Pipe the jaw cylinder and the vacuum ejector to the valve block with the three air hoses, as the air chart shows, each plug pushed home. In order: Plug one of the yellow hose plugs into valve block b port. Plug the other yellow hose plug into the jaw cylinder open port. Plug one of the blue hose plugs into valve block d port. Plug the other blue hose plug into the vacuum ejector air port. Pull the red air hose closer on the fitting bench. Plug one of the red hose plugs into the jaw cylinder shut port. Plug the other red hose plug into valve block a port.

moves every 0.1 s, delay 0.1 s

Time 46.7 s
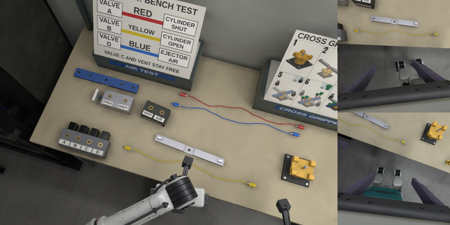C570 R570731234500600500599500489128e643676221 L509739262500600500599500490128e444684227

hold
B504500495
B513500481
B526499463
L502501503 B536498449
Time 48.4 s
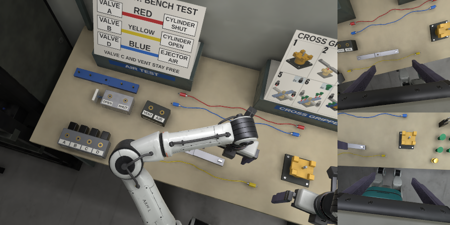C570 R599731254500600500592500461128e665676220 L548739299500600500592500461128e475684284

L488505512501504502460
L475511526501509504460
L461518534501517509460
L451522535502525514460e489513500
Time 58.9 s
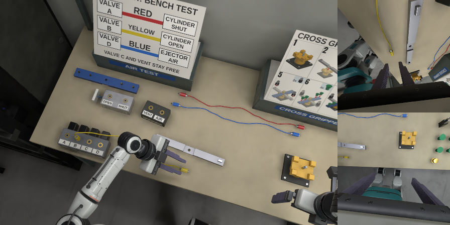C570 R599731254500600500592500461128e665676220 L517779293566573479536494593036e433724244

L507520499
L502507500498499500500
hold
hold
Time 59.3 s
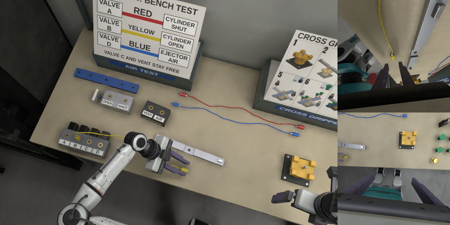C570 R599731254500600500592500461128e665676220 L519784293567571476534500594036e434724247

L499508501
L499515501
L500518500
L500517500
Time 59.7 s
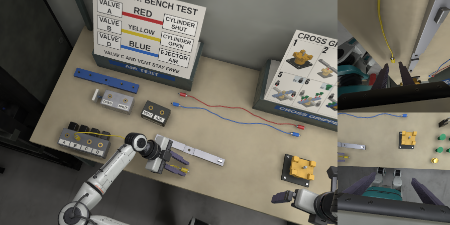C570 R599731254500600500592500461128e665676220 L519789293567571476534500594036e434724248

L500512500
L500507500
hold
hold
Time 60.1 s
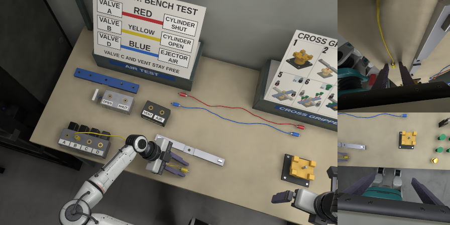C570 R599731254500600500592500461128e665676220 L519793293567571476534500594036e434723249

L500501500500499500464
hold
hold
hold
hold
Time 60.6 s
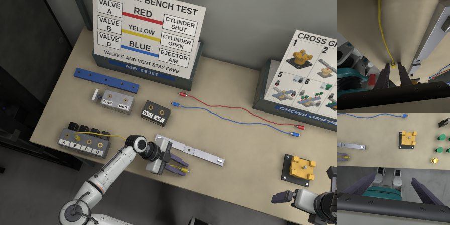C570 R599731254500600500592500461128e665676220 L518793293567570477532500595015e434723248

hold
hold
hold
L498485502503502500500
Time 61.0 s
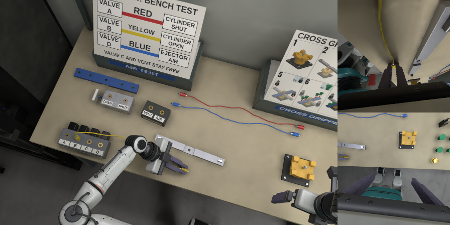C570 R599731254500600500592500461128e665676220 L518793293567571477533500595014e434723248

L493469506508503501500
L484460514516506502500e495505481
L475457523524510502500e496509482
L467461531528512503500
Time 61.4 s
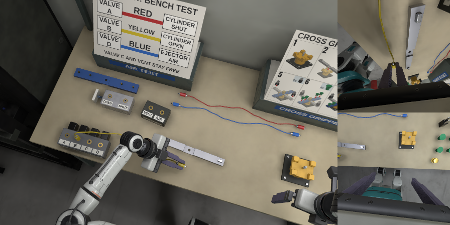C570 R599731254500600500592500461128e665676220 L512777299564576489542479588014e432726241

L461468536528512505500
L457474540528513507500
L455479542528514509500
L453484544528514511500
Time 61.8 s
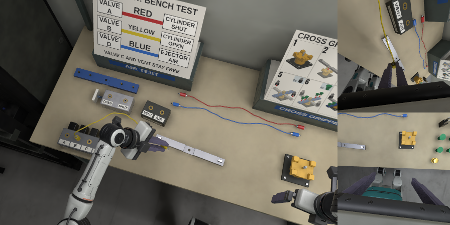C570 R599731254500600500592500461128e665676220 L493764316556582511561450562014e432726239

L453487545528513513500e501502504
L452491546527514515500e501502505
L452495546526514517500e501500505
L452499547525513518500e502500507
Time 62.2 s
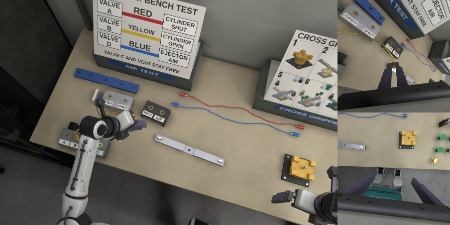C570 R599731254500600500592500461128e664676220 L472760336543583534581448525014e432727242

L452502548525513519500
L453507548524513521500
L454512547522513523500
L457519545520512524500
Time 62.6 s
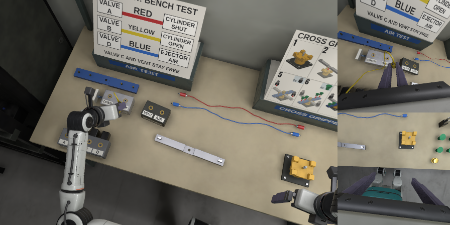C570 R599731254500600500592500461128e665676220 L451762356528579555596472491014e433725245

L463525541518510523500
L475528530513506516500
L486528519507503509500
L494518509503501504500
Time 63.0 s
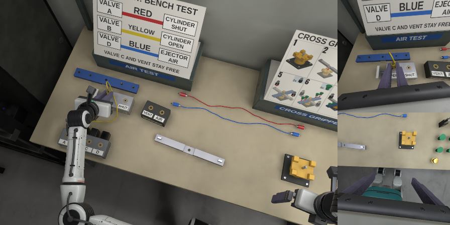C570 R599731254500600500592500461128e665676220 L439773369516572567597499478014e434724249

hold
hold
hold
hold
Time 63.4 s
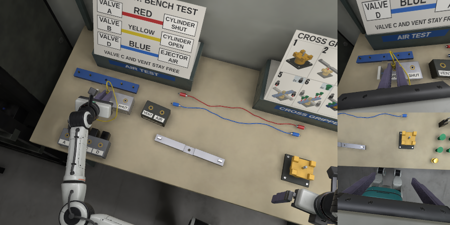C570 R599731254500600500592500461128e665676220 L439775370515572568598500478014e434724249

hold
hold
L501505500
L501509500
L501509500
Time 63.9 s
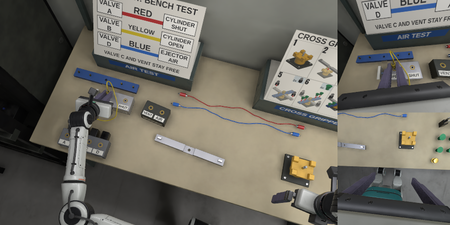C570 R599731254500600500592500461128e665676220 L439776370516572568598500478014e434724249

L500508500
L500509499
L500514499
L500518498
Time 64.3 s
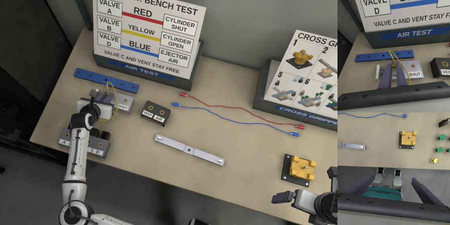C570 R599731254500600500592500461128e665676220 L439779370515571569598500478014e434724249

L500521498
L500521498
L500515498496501501500
L500509499
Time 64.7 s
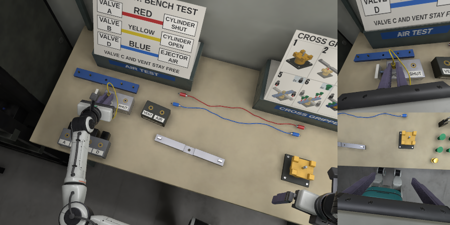C570 R599731254500600500592500461128e665676220 L439780370516569571598500478014e434724249

L501503500
L501501500
hold
hold
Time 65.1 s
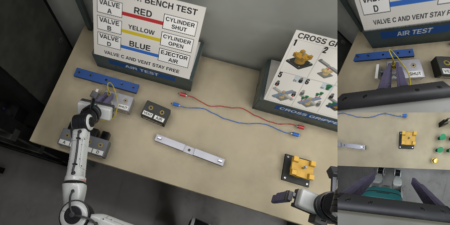C570 R599731254500600500592500461128e665676220 L439780370515571568597500478014e434724249

L501501500499500500517
hold
hold
hold
hold
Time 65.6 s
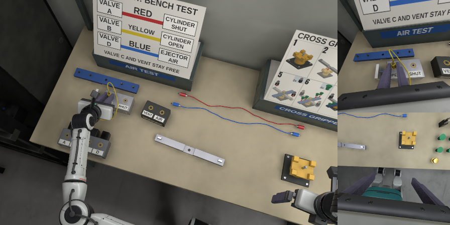C570 R599731254500600500592500461128e665676220 L440781370515572568597500478031e435724250

hold
L498492495e499506494
L496479486e495507484
L496466477500503506500
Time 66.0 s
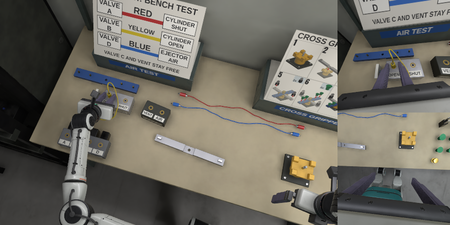C570 R599731254500600500592500461128e665676220 L439778368515572568597500478031e434726246

L497457471498509518500
L503452470497513528505
L512452472495515532500
L526461479493516532500
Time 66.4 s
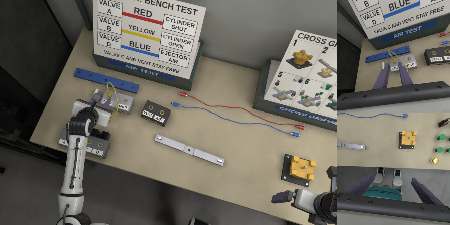C570 R599731254500600500592500461128e664676220 L439759356502577564589528464033e432725240

L544476491492516531500
L555492501490516530500
L558502508488517529500
L558509511486517528500
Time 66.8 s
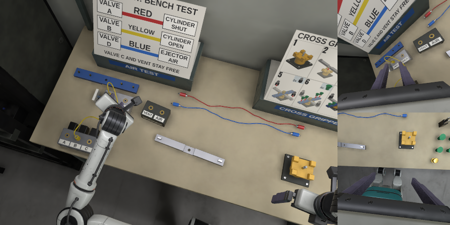C570 R599731254500600500592500461128e664676220 L459750353480580556557556440036e437720257

L557515512485516527500e539488561
L555519512483516526500
L553520513482517525500
L551526512481517524500
